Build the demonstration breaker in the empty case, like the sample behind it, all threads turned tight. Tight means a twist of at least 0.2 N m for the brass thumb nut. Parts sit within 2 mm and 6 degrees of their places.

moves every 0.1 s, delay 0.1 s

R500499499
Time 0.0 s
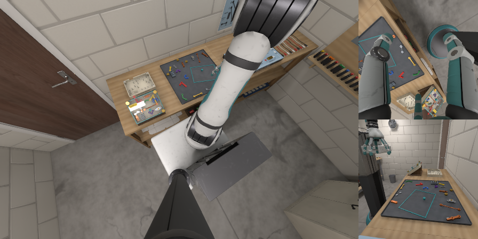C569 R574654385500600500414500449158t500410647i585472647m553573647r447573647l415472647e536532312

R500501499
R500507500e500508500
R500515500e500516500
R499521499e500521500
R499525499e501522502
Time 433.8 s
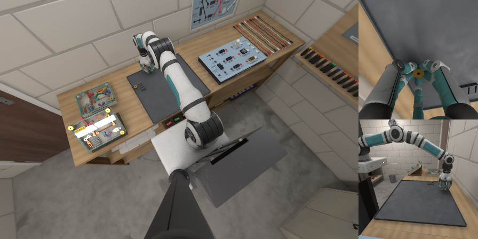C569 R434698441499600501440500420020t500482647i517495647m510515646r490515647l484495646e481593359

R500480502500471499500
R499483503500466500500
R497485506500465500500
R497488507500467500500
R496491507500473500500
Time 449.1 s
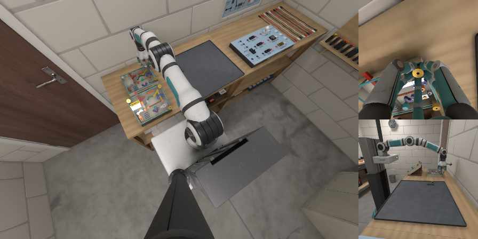C569 R431693445500600500573500432021t500481647i519495648m511515647r489515647l481494647e480601360

R501499499500449501500t500499500i500499499m500500499l499500500
R501499499500447501500t500497500i502498499m501502499r499502499l497499500
R502499499500448500500t500495500i506497499m503504500r497505499l495498500
R501499499500448500500i505497500m504504500
R501500499500447500500i503498500m503503500r498503500
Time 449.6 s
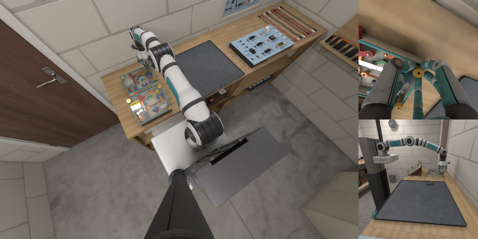C569 R431693446500600500598500520029t500477646i522494647m513519646r487518646l478493646e480601361

R501499499500447500500m501501500
R502499499500448500500
R502499499500448500500
R502499499500448500500
R501499499500448500500
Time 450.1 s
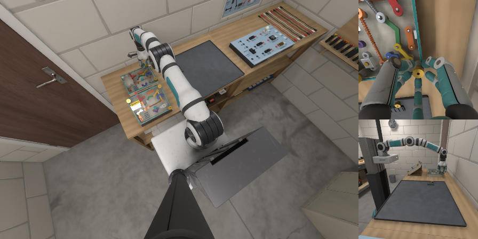C569 R431693446500600500536500593034t500475647i524492647m515520646r485520646l476493646e480601361

R501499499500448500500
R501499499500447500500
R502499499500447501500
R502499499500448501500
R502498499500448500500
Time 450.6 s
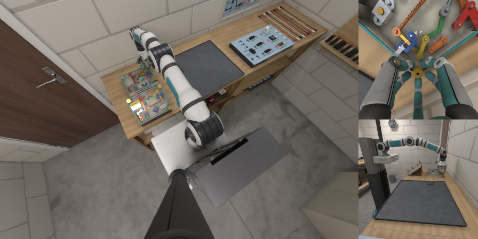C569 R431693446500600500441500581034t500475647i524492647m515520646r485520646l476492646e480601361

R501499499500448500500
R501499499500448500500
R501499499501447500500
R501498499501447500500
R501499499500448500500
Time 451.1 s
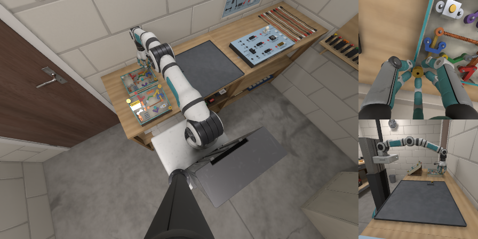C569 R431693446500600500400500495034t500475647i524492647m515520646r485520646l476492646e480600361

R502499499500448500500
R502499499500448500500
R501498500500448500500t500501500i498501499l501500500
R501499499500447500500t500504500i495502499m497497500r502497500l504501500
R501499499500448500500t500505500i495502500
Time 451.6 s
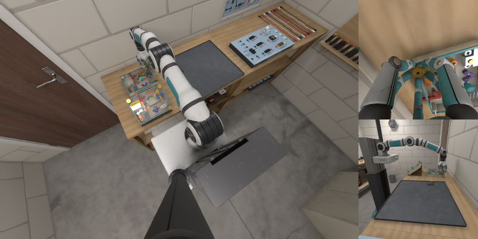C569 R431693446500600500449500414033t500476647i523493647m515520646r485520646l477492646e480601361

R502499499500464501500t500505500i496501500m497496500r503497500l505501500
R502499499500485501500t500505500i496501500m497496500r503497500l505501500
Rt500501500i495501500m497496500r503497500l505502500
Rt500499500i495501500m497496500r502496500l505502500
Ri500500499m500500499r502496500l500500499
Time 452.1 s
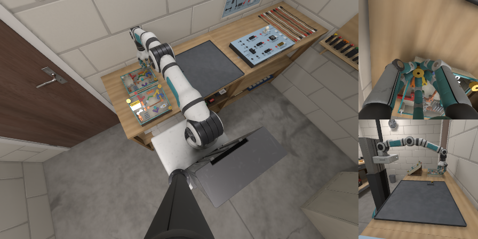C569 R431693446500600500490500401023t500480647i518494647m511516647r489516647l482494647e480601361

R501499499500516500500t500503499i496501498m498497498r501499499l503501498
R501500499500537500500t500508497i491503495m495492495r504494496l509503495
R501499499500549500500t500511495i485505493m492488493r507490493l514505493
R501499499500552500500t500512494i484506491m491487492r507488492l516505492
R501499499500553500500i484506491m491487492r507487492
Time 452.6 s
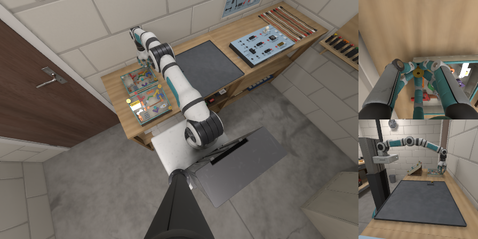C569 R431693446500600500438500421020t500481647i517494647m510515646r491515646l484495646e480601361

R501499499500553500500l515505491
R501498499500553500500i484507491
R501498498500553500500
R501498498500552500500
R501498498500552500500
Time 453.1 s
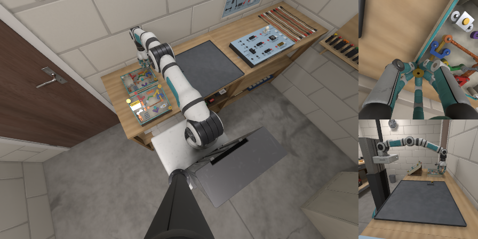C569 R431693446500600500400500509019t500481647i517494647m510515646r490514646l484494647e480601360

R501498499500553501500
R501498499500553501500
R501498498500553500500
R501498498500553500500
R500498499500552500500
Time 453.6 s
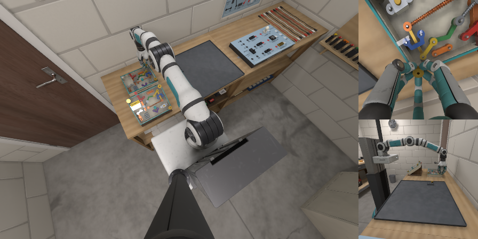C569 R431693446500600500454500589019t500482647i517495647m510515646r490514646l484495647e480601360

R500498499500552501500
R501498499500553501500
R501498499500553500500
R500498499500553500500
R500498499500552500500m493486492
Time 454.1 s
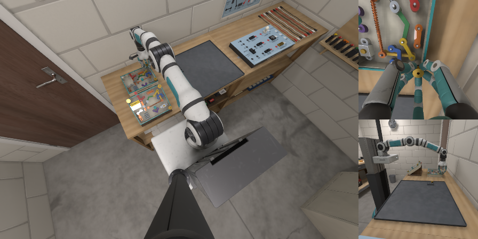C569 R431693446500600500549500587019t500482647i517495647m509515646r490514646l484495646e480601361

R500498499500552501500r506488493
R501498499500553501500
R501498499500553500500
R501498499500553500500
R500498499500553500500
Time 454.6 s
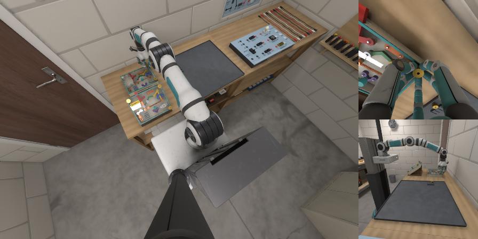C569 R431693446500600500600500506019t500482647i517495647m510515646r490514646l484495646e480601361

R501498499500552500500
R501498499500552500500
R501498499500542500500t500506497i491503495m496492496r504493496l509503496
R501498499500521500500t500501500i499500500m500499500r500499500l501500500
R501498499500495500500t500499500i501500500m500501500r500501500l499500500
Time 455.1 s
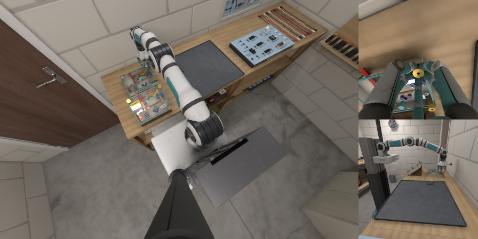C569 R431693446500600500569500428020t500482647i517495647m510516647r490515646l483495647e480601361

R501498499500469500500r499500500
R501499499500453500500t500499499i500500499m500500499r499500499l499500499
R501499499500448501500i500499499m501500499r499501499
R502499499500448501500t500495500i504498499m504502499r498504499l496499499
R502499499501448500500i506497499m505503499r497506500l493498500
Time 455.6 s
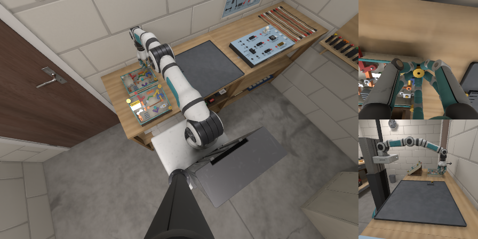C569 R431693446500600500599500489025t500480646i520495647m511518647r488516646l481494646e480601361

R502499499501448500500t500496500i505497500m504503500r497505500l495499500
R501499498500447500500i502499500m502501500r498502501
R502499499500447500500
R502499499500448500500
R502499499500448500500r500499500
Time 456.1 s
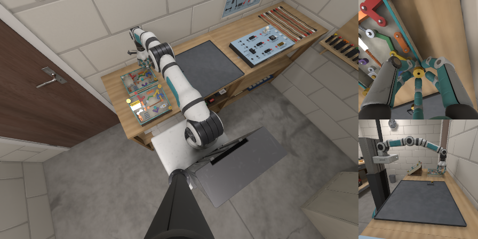C569 R431693445500600500564500577034t500475646i524492646m515520646r485521647l476493646e480600361

R501499499500448500500
R501499499500448500500
R501499499500448500500
R502499499500448500500
R502499499500448500500
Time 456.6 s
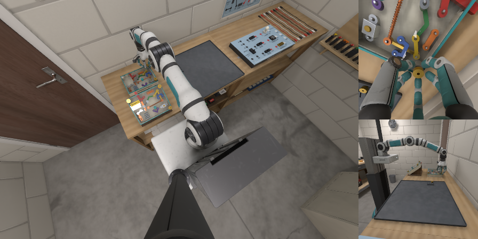C569 R431693445500600500471500596034t500475646i524492646m515520646r485520647l476493646e480600361

R501499499500448500500
R501499499500448500500
R501499499500448500500
R502499499500448500500
R502498499500448500500
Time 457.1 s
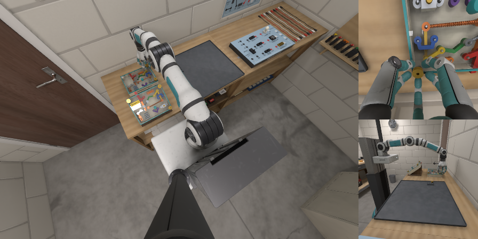C569 R431693445500600500404500528034t500475646i524492646m515520646r485520647l476493646e480600361

R501498499500448500500
R501499500500448500500
R501500499500448500500
R502499499500448500500
R502498499500448500500
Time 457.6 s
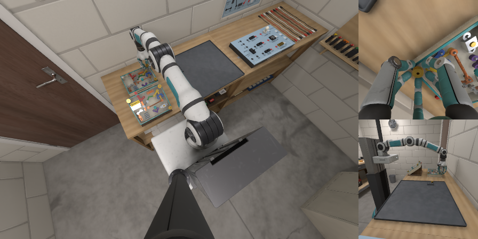C569 R431693445500600500423500436034t500475646i524492646m515520646r485520647l476493646e480601361

R501499499500448501500
R501499499500448501500t500501500i499500500m499499500r501499500l501500500
R502499499500448500500t500504500i496501500m498497500r503496500l504501500
R502499499501451500500
R501499499501470500500t500504500i496501500m497497500r503496500l504501500
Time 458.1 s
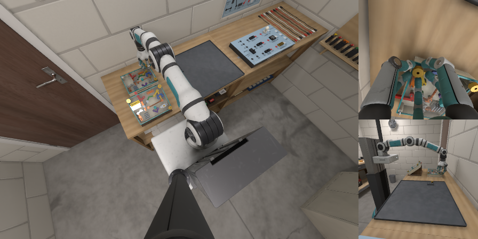C569 R431693445500600500511500401030t500477646i522493646m514519646r486519647l478493646e480601361

R501498499500490500500t500504500i496501500m497497500r503496500l504501500
Rt500499500i496501500m497497500r503496500l504501500
Rt500499500i496502500m498496500r503496500l504501500
R501499499500504500500i500501500m498496500r501499500l501500500
R501499499500522500500t500504499i496502498m498497498r503496498l504501498
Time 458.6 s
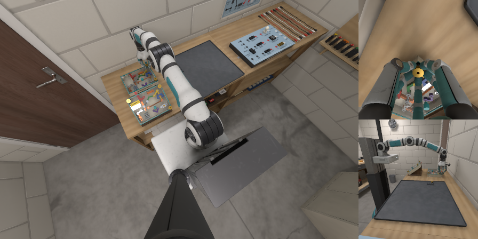C569 R431693445500600500528500404023t500478647i518494647m511515647r489514647l482494647e480601361

R502500499500541500500t500509497i490503495m495492495r506491494l510503495
R502500499500550501500t500512494i485505491m491489491r509487490l515505491
R502499499500552500500i485505491m491489492r509487491l515505491
R502499499500553500500
R502498499500553500500m493489493
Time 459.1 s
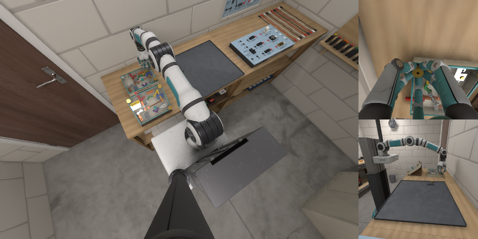C569 R431693445500600500450500414019t500481646i517494646m510514646r491514646l483495646e480600360

R502498499500552500500i487506492l514504492
R502498499500552500500
R502498498500552500500
R502498498500553500500
R502498498499553500500
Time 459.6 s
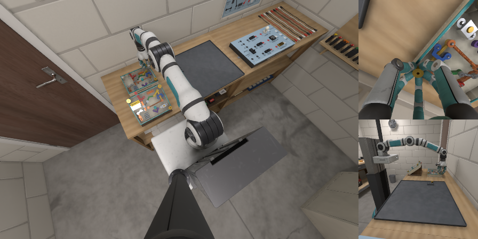C569 R431693445500600500400500495019t500481646i517494646m510514646r491514646l483495646e480600360

R502498498499552500500
R502498498500552500500
R502498498500552500500r507486491
R502498498500552500500
R501498498500553500500
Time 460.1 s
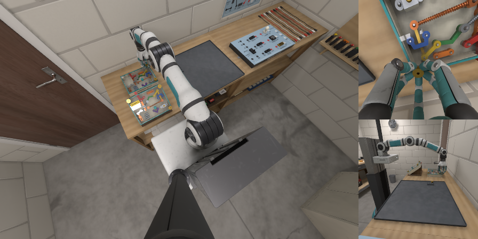C569 R431693445500600500441500581019t500481646i517495646m510514646r491515646l483495646e480600360

R501498498500553500500
R501498498500552501500
R501498498500552501500
R501498498499552500500
R501498498499552500500
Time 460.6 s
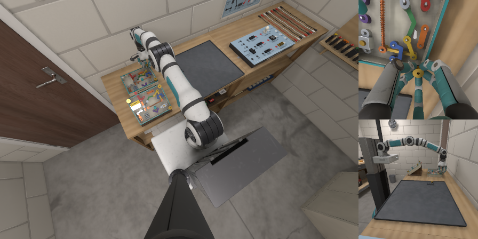C569 R431693445500600500535500594019t500481646i517495646m510514646r491514646l483495646e480601360

R501498498500552500500
R501498498500553500500
R501498498500553500500
R501498498500552500500
R500498498500552500500
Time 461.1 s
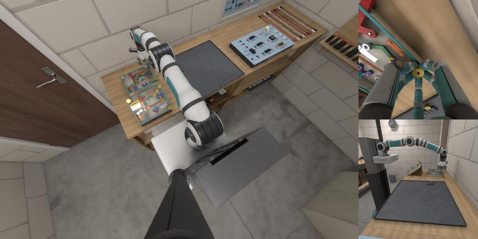C569 R431694445500600500598500521019t500481646i517495646m510514646r491514646l483495646e480601361

R500498499500552500500
R501497499500552500500
R501497499500552500500i487506493m493489493l513504493
R501498499501538500500t500505498i494503497m497495497r503493497l506502497
Rt500500499i500501500m500500501r501500500l500501500
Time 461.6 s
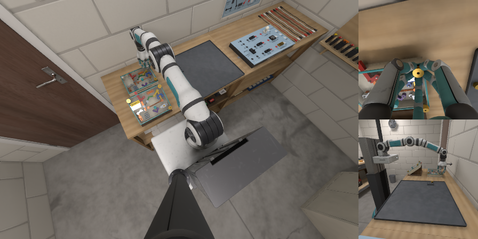C569 R431694445500600499574499432019t500481646i517495646m510514646r491514646l483495646e480601360

R501498499500489500500t500499500i501500500m500501500r500501500l499500500
R501498499500465500500m500501500
R501499499500451501500t500499500i500499499m501500499r499500499l499500499
R501499499500448501500t500498500i501499499m501500499r499501499l499500499
R501499499500448500500t500497500i503498499m503501499r498503499l496499499
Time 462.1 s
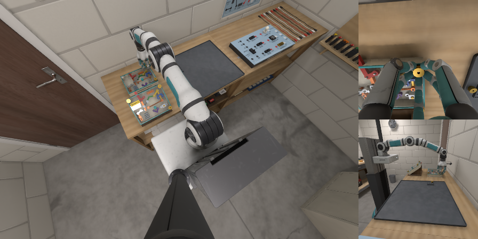C569 R431693445500600500596500474024t500479646i520495646m511517647r490516646l481494646e480600361

R501499499500448500500l497499500
R501499499500448500500r499503500
R501499499500448500500r499501501
R501499498500448500500m501501500r498502500l498499500
R501499498500448500500t500499501i501500501m501502501r498501501l498499501
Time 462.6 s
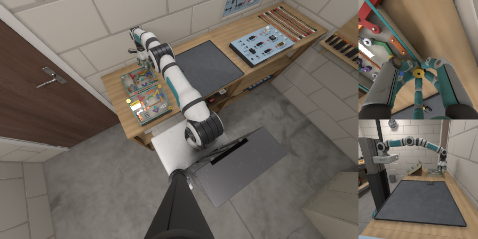C569 R431693445500600500575500566030t500477646i523493646m514518646r488519646l479494646e480601361

R501499499500448500500
R502499499500448500500
R502499499500448501500t500499500
R502499499500447501500
R501499499500447500500
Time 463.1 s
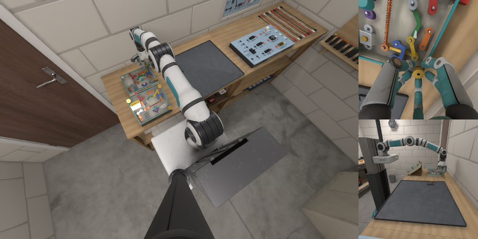C569 R431693445500600500486500599033t500475647i524493647m515520647r486520647l477493647e480600361

R501498500500448500500
R501499499500448500500
R502499499500448500500
R501499499500448500500
R502499499500448500500
